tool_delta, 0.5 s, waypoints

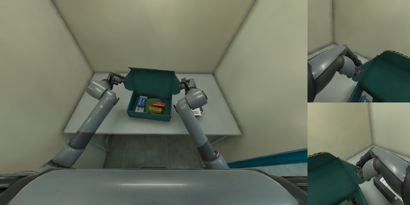R 162 450 456, -48 63 61, 78 -2 63, 0, tips 17 38 123, 24 52 124, 6 51 124, -14 43 56. L -186 443 495, 62 61 49, 61 2 -79, 0, tips 17 -38 124, 24 -52 125, 6 -50 123, -14 -43 57. Base. Head 0 54. Camera 679, 0 81 58, 100 0 0

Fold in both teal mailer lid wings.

R505487509506500494500t505527487i499485492m500487492r500500500 L498530500505499496500t504469486i498519492m500512493r500501501 B500500500
